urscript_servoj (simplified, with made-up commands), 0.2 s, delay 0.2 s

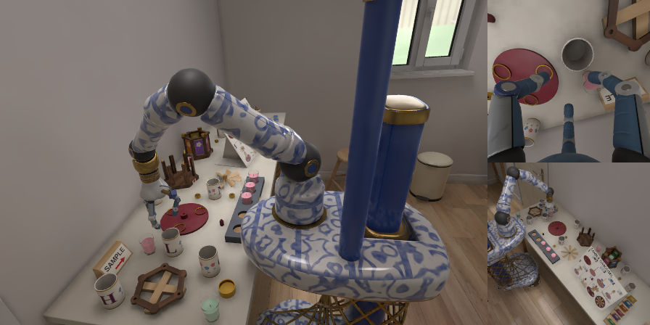R joints -37 45 -49 106 44 52 -71, 512 10 940, -1 1 -100, 79 61 0, 69, tips 0 -42 147, 37 21 147, -37 21 147. Torso joints 595. Base. Camera 61 652 1491, 20 -87 -46, -98 -19 -8
servoj([-0.6504, 0.7836, -0.8590, 1.8433, 0.7673, 0.9021, -1.2413])
rq_move(132)
set_thumb([0.000, -0.042, 0.147])
set_index([0.037, 0.021, 0.147])
set_middle([-0.037, 0.021, 0.147])
set_torso([0.595])
set_base([0.000, 0.000, 0.0000])

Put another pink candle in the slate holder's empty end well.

servoj([-0.6379, 0.8854, -0.8016, 1.6603, 0.7807, 0.9503, -1.2377])
rq_move(131)
set_middle([-0.037, 0.022, 0.147])
set_base([0.000, 0.000, 0.0001])
